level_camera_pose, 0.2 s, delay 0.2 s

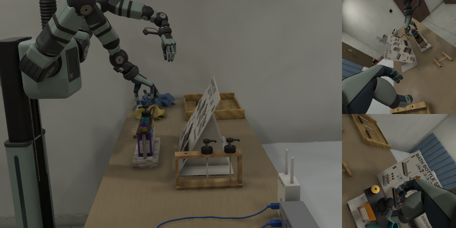R -117 400 1719, -1 100 1, 96 1 27, 47, tips 13 10 104, 20 69 105, 5 69 105, -8 34 55. L -27 293 2120, 0 100 -1, -40 1 91, 41, tips 13 -12 104, 19 -66 106, 5 -66 106, -8 -34 56. Base. Camera 603, -1 26 97, 100 5 0
R471600680499600501596501527047t500500500i500500500m500500500r500500500 L493573780500600499460501591041t500500500i500500500m500500500r500500500 B500500500

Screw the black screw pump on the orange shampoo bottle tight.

R471600680500600500549500587047 L493573780500600499460501591042
